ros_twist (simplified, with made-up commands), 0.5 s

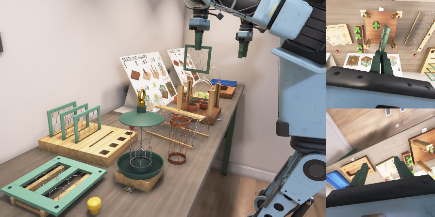R 330 -290 1122, 0 -1 -100, -1 100 -1, 66. L 449 -1 1162, 0 0 -100, 0 100 0, 5. Base. Camera -33 970 1225, 53 -79 -32, -82 -57 4

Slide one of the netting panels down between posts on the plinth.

right_twist: {linear: {x: 0.000, y: 0.000, z: 0.000}, angular: {x: 0.00, y: 0.00, z: 0.00}}
right_gripper: {position: 0.066}
left_twist: {linear: {x: -0.021, y: -0.138, z: -0.060}, angular: {x: 0.01, y: 0.01, z: 0.37}}
left_gripper: {position: 0.000}
cmd_vel: {linear: {x: 0.000, y: 0.000}, angular: {z: 0.000}}
